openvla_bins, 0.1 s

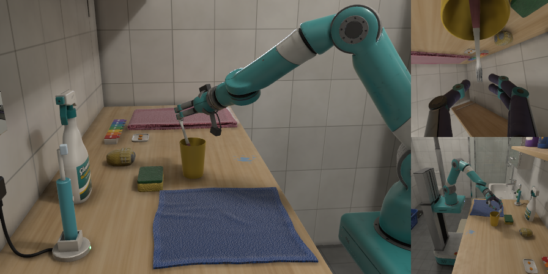R -54 -67 1019, -62 21 76, -74 16 -65, 29, tips 0 -22 122, 10 21 123, -10 21 123. Camera 443, 0 -95 -32

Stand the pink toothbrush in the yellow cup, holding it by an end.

134 125 121 128 128 128 71 128 128 128 128 128 128 128 128 128
